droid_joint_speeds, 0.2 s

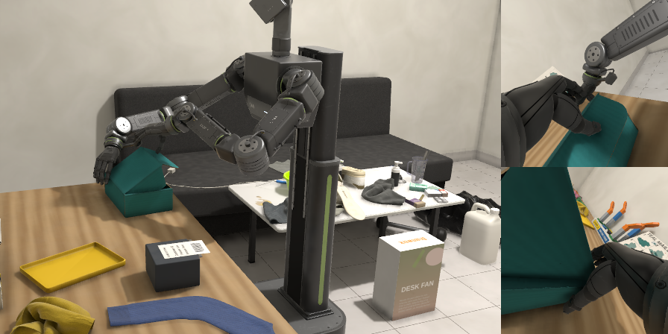R joints 51 26 -52 64 85 -47 -46, 638 -87 833, 14 22 -97, 51 82 26, 81, tips 13 -11 103, 18 90 104, 3 90 105, -11 90 102, -23 88 86. L joints 53 26 -67 114 23 -59 52, 508 -61 947, 23 -31 -92, -79 49 -37, 56, tips 14 -7 105, 18 -76 106, 3 -77 105, -10 -79 102, -23 -80 90. Torso joints 712. Base. Camera 1012 1789 1499, -41 -86 -31, -91 42 3

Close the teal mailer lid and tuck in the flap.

[0.00, 0.00, 0.00, 0.00, 0.00, 0.00, 0.00, 0.00, 0.000, 0.000, 0.000, 0.000, 0.000, 0.000, 0.000, 0.000, 0.000, 0.000, 0.000, 0.000, 0.000, 0.000, 0.000, -0.42, 0.06, 0.04, -0.08, -0.69, 0.55, 0.13, 0.06, -0.004, 0.035, -0.008, 0.000, 0.000, 0.000, 0.000, 0.000, 0.000, 0.000, 0.000, 0.000, 0.000, 0.000, 0.000, 0.000, 0.000, 0.000, 0.00]
